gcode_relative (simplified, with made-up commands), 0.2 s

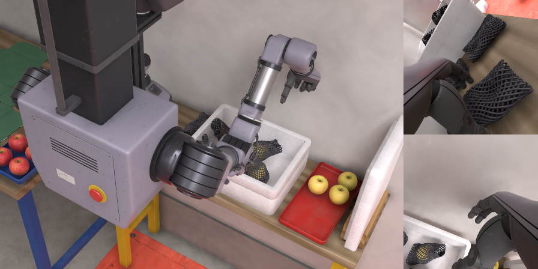R 616 -196 324, -10 17 -98, 99 -11 -12, 81, tips 15 -1 124, 25 94 126, 5 95 125, -11 40 66, -27 38 60. L 575 254 38, 26 -3 -97, 10 99 0, 82, tips 15 2 124, 25 -95 125, 5 -95 125, -11 -41 66, -27 -38 60. Base. Camera -654 -622 1376, 63 36 -69, 52 -85 3

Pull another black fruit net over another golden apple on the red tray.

T1 G91 G1 X0.0 Y0.0 Z0.0 A0.0 B0.0 C0.0 S81.2
T2 G91 G1 X0.2 Y0.1 Z-8.6 A0.0 B0.0 C0.0 S81.9
